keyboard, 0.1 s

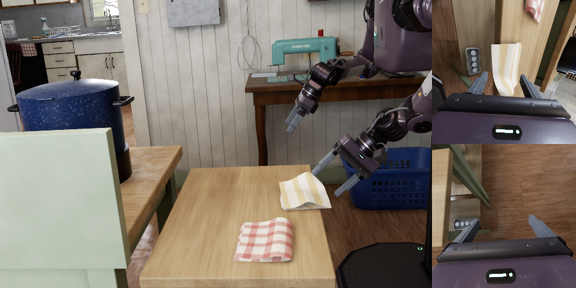R 226 430 1570, -56 83 6, 11 0 99, 110. L 252 459 1106, -72 69 8, -68 -73 8, 72. Camera 1224, -2 29 96, 100 8 0

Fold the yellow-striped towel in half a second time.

L> f5 w1 j1
